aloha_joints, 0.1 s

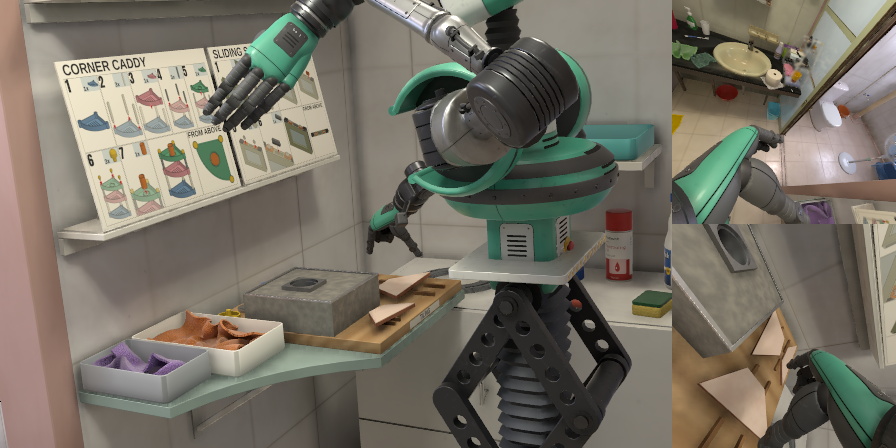R joints 11 74 -39 129 13 -74 48, 394 -341 967, 3 -46 -89, 100 6 1, 72, tips 15 -12 123, 16 106 124, 6 44 74, -10 40 67, -21 39 60. L joints 77 132 -23 141 103 -89 143, 263 405 1396, 81 -13 -57, 12 -92 38, 96, tips 15 12 123, 21 -106 124, 4 -106 125, -13 -107 122, -28 -104 102. Torso joints 388. Base. Camera -465 1421 1472, 48 -85 -22, -87 -48 -7
[1.340, 2.307, -0.394, 2.460, 1.795, -1.549, 2.494, 1.00, 0.015, 0.012, 0.123, 0.021, -0.106, 0.124, 0.004, -0.106, 0.125, -0.013, -0.107, 0.122, -0.028, -0.104, 0.102, 0.189, 1.284, -0.673, 2.257, 0.229, -1.287, 0.834, 0.75, 0.015, -0.012, 0.123, 0.016, 0.106, 0.124, 0.006, 0.044, 0.074, -0.010, 0.040, 0.067, -0.021, 0.039, 0.060, 0.388, 0.000, 0.000, 0.000]

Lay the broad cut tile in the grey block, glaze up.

[1.340, 2.308, -0.394, 2.459, 1.796, -1.550, 2.494, 1.00, 0.015, 0.012, 0.123, 0.021, -0.106, 0.124, 0.004, -0.106, 0.125, -0.013, -0.107, 0.122, -0.028, -0.104, 0.102, 0.172, 1.261, -0.658, 2.245, 0.215, -1.299, 0.834, 0.75, 0.015, -0.012, 0.123, 0.016, 0.106, 0.124, 0.006, 0.044, 0.074, -0.010, 0.040, 0.067, -0.021, 0.039, 0.060, 0.388, 0.000, 0.000, 0.000]
